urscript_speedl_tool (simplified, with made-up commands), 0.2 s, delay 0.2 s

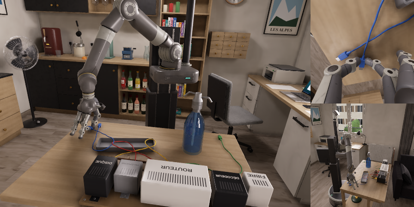R -341 528 976, -2 100 3, -46 2 -89, 9, tips 0 -16 174, 30 103 172, 0 17 177, -30 104 173. Base. Camera 1354, 1 36 93, 100 -4 0

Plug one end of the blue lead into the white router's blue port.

speedl(in_tool([0.186, 0.024, -0.113, -0.50, -0.28, -0.47]), a=5)
rq_move(254)
set_thumb([0.000, 0.000, 0.000])
set_index([0.000, -0.011, 0.005])
set_middle([0.000, 0.000, 0.000])
set_ring([0.000, 0.000, 0.000])
set_base([0.000, 0.000, 0.00])
